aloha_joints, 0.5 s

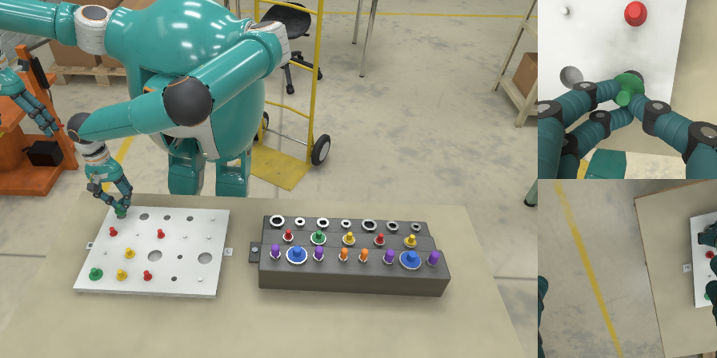R joints 95 93 -61 127 113 -95 -32, 340 -285 276, 0 0 -100, 0 100 0, 126, tips 0 -75 146, 12 74 147, -12 74 147. L joints 110 13 -97 92 -86 72 20, 348 -97 57, 5 10 -99, 17 -98 -9, 0, tips 0 9 144, 12 -13 147, -12 -2 144. Torso joints 470. Base. Camera 960 456 830, -71 -17 -69, -23 97 0
[1.914, 0.224, -1.687, 1.608, -1.504, 1.259, 0.350, 0.00, 0.000, 0.009, 0.144, 0.012, -0.013, 0.147, -0.012, -0.002, 0.144, 1.660, 1.630, -1.064, 2.223, 1.966, -1.656, -0.551, 1.00, 0.000, -0.075, 0.146, 0.012, 0.074, 0.147, -0.012, 0.074, 0.147, 0.470, 0.000, 0.000, 0.000]

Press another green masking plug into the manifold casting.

[1.942, 0.549, -1.720, 1.989, -1.542, 1.231, 0.407, 0.00, 0.000, -0.002, 0.139, 0.012, 0.001, 0.141, -0.012, 0.002, 0.142, 1.658, 1.630, -1.065, 2.223, 1.965, -1.655, -0.552, 1.00, 0.000, -0.075, 0.146, 0.012, 0.074, 0.147, -0.012, 0.074, 0.147, 0.470, 0.000, 0.000, 0.000]
